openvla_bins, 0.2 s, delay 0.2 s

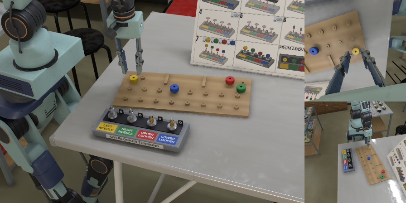R -65 -110 1411, 8 77 63, -97 -8 22, 35. Base. Camera 870, -8 -77 -63

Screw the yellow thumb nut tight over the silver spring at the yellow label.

129 136 134 128 128 128 65 128 128 128
